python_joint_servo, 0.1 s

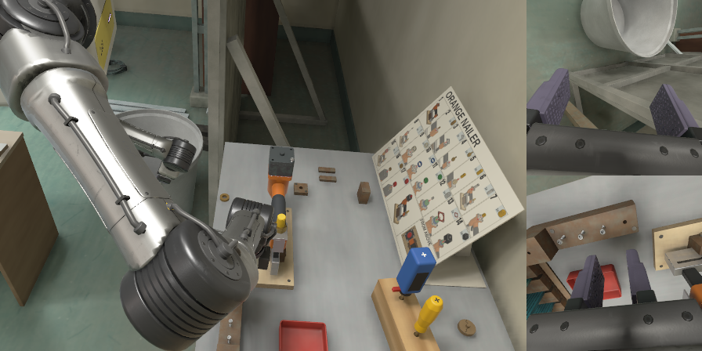R joints 63 60 -114 117 55 -57 83, 323 -295 143, -5 2 -100, 22 97 1, 29. L joints -23 -4 -14 91 -44 -97 2, 161 236 -11, -25 65 -72, 38 75 54, 94. Torso joints 535. Base. Camera 236 -800 891, 16 72 -67, 99 -14 8
right.servo_j([1.104, 1.040, -1.984, 2.040, 0.964, -1.003, 1.445])
right.gripper.move(0.029)
left.servo_j([-0.405, -0.065, -0.238, 1.587, -0.766, -1.690, 0.028])
left.gripper.move(0.094)
torso.move(0.535)
base.move(0.000, 0.000, 0.000)

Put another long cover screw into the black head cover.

right.servo_j([1.020, 1.032, -2.000, 1.993, 0.814, -0.941, 1.460])
base.move(0.000, 0.000, 0.001)
